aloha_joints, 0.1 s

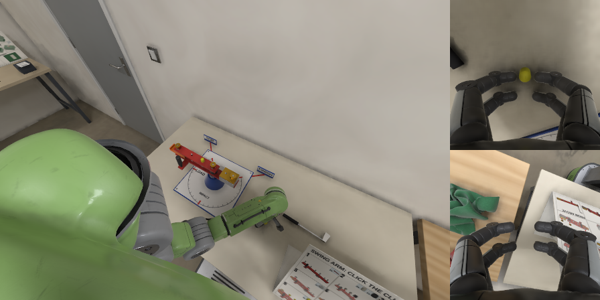R joints 72 -3 86 14 139 120 -41, 227 -645 195, 0 0 -100, -31 95 0, 28, tips 18 -22 130, 18 22 130, -18 22 130, -18 -22 130. L joints -34 -11 32 70 36 -111 38, 384 -10 5, 0 0 -100, -84 54 0, 24, tips 19 20 130, 18 -20 130, -18 -20 131, -18 20 131. Torso joints 812. Base. Camera 96 35 851, 52 31 -79, 51 -86 0
[-0.597, -0.201, 0.565, 1.221, 0.626, -1.929, 0.655, 0.19, 0.019, 0.020, 0.130, 0.018, -0.020, 0.130, -0.018, -0.020, 0.131, -0.018, 0.020, 0.131, 1.256, -0.058, 1.506, 0.249, 2.430, 2.095, -0.719, 0.22, 0.018, -0.022, 0.130, 0.018, 0.022, 0.130, -0.018, 0.022, 0.130, -0.018, -0.022, 0.130, 0.812, 0.000, 0.000, 0.000]

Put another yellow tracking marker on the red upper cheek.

[-0.597, -0.203, 0.565, 1.223, 0.625, -1.927, 0.654, 0.17, 0.019, 0.018, 0.130, 0.018, -0.018, 0.130, -0.018, -0.017, 0.131, -0.018, 0.017, 0.131, 1.256, -0.056, 1.505, 0.249, 2.430, 2.095, -0.718, 0.23, 0.018, -0.022, 0.130, 0.018, 0.023, 0.131, -0.018, 0.022, 0.131, -0.018, -0.022, 0.131, 0.812, 0.000, 0.000, 0.000]
